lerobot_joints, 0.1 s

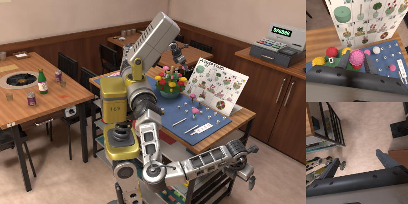R joints -36 72 54 105 92 -87 153, 364 -486 218, 37 21 -91, 49 -87 0, 110. L joints 75 83 -65 90 83 -65 9, 505 510 251, 57 2 -82, 4 -100 0, 41. Torso joints 480. Base. Camera -209 -1141 1000, 25 83 -51, 97 -25 7
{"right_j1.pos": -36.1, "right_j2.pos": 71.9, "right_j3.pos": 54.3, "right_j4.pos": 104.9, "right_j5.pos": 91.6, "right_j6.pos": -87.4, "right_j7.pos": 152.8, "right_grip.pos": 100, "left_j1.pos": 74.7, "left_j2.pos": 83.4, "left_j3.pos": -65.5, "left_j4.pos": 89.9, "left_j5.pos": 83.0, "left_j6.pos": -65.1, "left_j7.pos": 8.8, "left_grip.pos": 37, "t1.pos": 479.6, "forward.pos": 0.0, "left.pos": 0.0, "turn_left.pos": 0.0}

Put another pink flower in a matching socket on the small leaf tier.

{"right_j1.pos": -36.1, "right_j2.pos": 71.9, "right_j3.pos": 54.3, "right_j4.pos": 104.9, "right_j5.pos": 91.5, "right_j6.pos": -87.4, "right_j7.pos": 152.8, "right_grip.pos": 100, "left_j1.pos": 74.8, "left_j2.pos": 86.8, "left_j3.pos": -64.1, "left_j4.pos": 87.2, "left_j5.pos": 86.9, "left_j6.pos": -66.3, "left_j7.pos": 2.8, "left_grip.pos": 28, "t1.pos": 479.5, "forward.pos": 0.0, "left.pos": 0.0, "turn_left.pos": 0.0}
